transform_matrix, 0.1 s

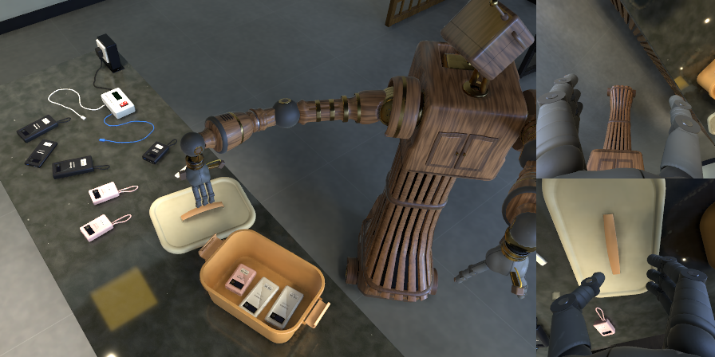R 339 -852 153, 4 3 -100, 83 55 5, 62, tips 0 -40 145, 23 39 147, 0 39 147, -23 38 147. L 686 -13 389, 0 0 -100, 0 -100 0, 126, tips 0 76 145, 23 -74 147, 0 -74 147, -23 -74 147. Camera 1371 -515 1502, -64 -7 -76, -13 99 3
right matrix: -0.549 0.834 0.045 0.339 0.836 0.548 0.032 -0.852 0.002 0.055 -0.998 0.153; gripper: 0.062; thumb: 0.000 -0.040 0.145; index: 0.023 0.039 0.147; middle: 0.000 0.039 0.147; ring: -0.023 0.038 0.147
left matrix: 1.000 0.000 -0.002 0.686 0.000 -1.000 0.001 -0.013 -0.002 -0.001 -1.000 0.389; gripper: 0.126; thumb: 0.000 0.076 0.145; index: 0.023 -0.074 0.147; middle: 0.000 -0.074 0.147; ring: -0.023 -0.074 0.147

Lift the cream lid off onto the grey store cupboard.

done
